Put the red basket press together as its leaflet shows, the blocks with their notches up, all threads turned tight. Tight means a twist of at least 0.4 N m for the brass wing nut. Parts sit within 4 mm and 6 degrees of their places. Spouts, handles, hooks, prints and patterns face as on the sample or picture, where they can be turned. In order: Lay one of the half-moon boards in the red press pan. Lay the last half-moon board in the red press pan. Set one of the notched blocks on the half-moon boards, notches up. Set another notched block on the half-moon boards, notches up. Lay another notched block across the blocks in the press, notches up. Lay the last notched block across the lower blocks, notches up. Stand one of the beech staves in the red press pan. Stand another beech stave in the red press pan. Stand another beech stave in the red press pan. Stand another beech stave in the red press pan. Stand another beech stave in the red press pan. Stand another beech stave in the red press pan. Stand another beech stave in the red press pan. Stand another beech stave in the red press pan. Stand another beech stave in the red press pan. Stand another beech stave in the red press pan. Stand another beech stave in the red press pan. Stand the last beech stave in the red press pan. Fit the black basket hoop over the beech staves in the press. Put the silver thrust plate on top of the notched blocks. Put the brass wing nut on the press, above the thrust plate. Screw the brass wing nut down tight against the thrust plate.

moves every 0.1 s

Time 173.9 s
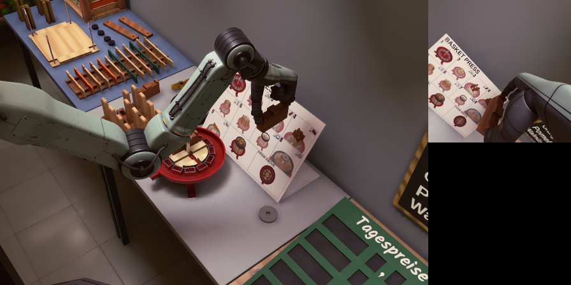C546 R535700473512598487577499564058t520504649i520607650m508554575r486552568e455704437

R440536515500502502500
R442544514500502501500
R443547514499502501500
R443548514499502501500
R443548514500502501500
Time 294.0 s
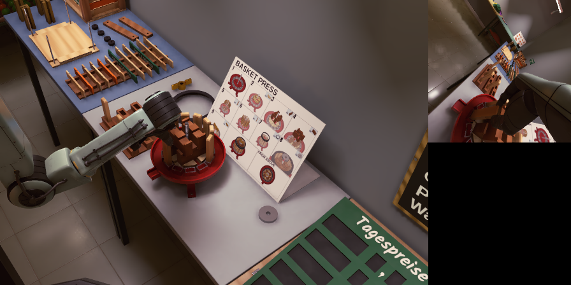C546 R466731479528594519445499583010t520535648i521574650m508554576r486552568e396706418

R500509500
R500507500
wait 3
Rt501509498i501492498
Rt500503499i500497499
Rt500499500i500501500
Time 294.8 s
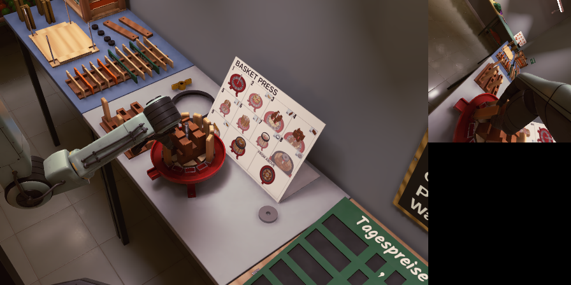C546 R466734479528594519445500583011t520534649i521575650m508554576r487552567e395706418

R500499499
R500495500t500499500
R500490500t500499500i500501500
R500483500t500497500i499503500
R499480502t500496500i499504500
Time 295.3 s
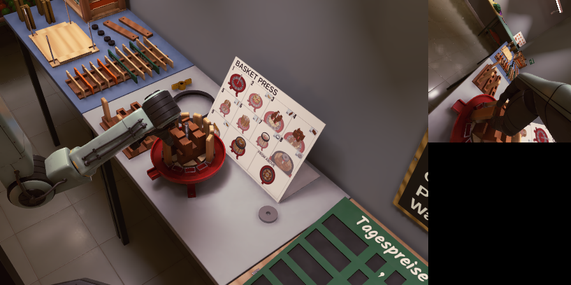C546 R466729479528594519445500583016t520531649i520578650m508554576r487552567e396706418

R493486509499500501500t500498500i499504500m500499505r500498505
R485495517498500503500m500498508r500498506
R475499528498500504500t500501500m500497506r500499507
R467500538497499505500m499500506r500499507
R462500543496499506500m499501505r500499506
